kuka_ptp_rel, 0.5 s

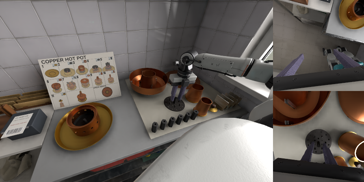R joints 102 95 -107 101 -92 85 -143, 341 -541 917, -1 0 -100, -51 -86 1, 36. L joints -12 125 34 121 -52 87 -136, 331 290 1129, 0 0 -100, 0 -100 0, 128. Torso joints 388. Base. Head -40 40. Camera 136 -54 1367, 59 -49 -64, -64 -77 0

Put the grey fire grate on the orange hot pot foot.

R: PTP_REL {A1 -0.89, A2 -0.09, A3 -0.64, A4 0.08, A5 -0.39, A6 -1.66, A7 0.45}
